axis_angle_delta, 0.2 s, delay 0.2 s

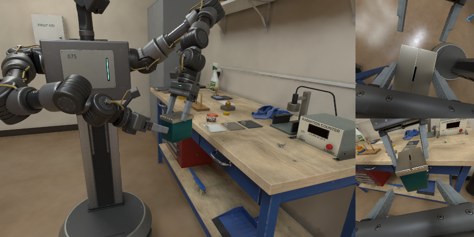R 485 216 122, -35 84 -42, 92 38 0, 92. L 450 303 143, 14 -34 -93, -92 -38 0, 74. Camera 1173 67 370, -90 30 -30, 31 95 1

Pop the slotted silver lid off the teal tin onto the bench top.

right position: -0.3 0.9 -0.5; rotation: -0.19 0.00 -0.98 0.1; gripper: 8.9
left position: 0.0 0.0 0.1; gripper: 6.4
